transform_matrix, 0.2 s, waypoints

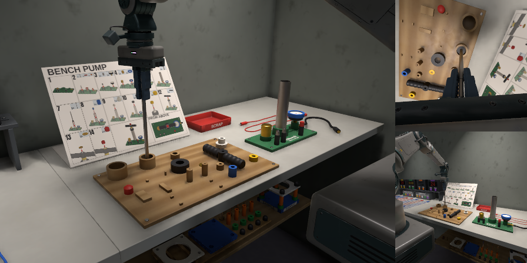R 649 257 204, 0 0 -100, 92 40 0, 9. Base. Camera -61 591 386, 77 -54 -34, -58 -81 0
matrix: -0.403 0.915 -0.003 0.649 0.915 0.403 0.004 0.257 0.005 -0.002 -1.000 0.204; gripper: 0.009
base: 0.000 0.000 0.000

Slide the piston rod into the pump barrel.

matrix: -0.402 0.916 -0.001 0.649 0.916 0.402 0.005 0.255 0.005 0.001 -1.000 0.235; gripper: 0.007
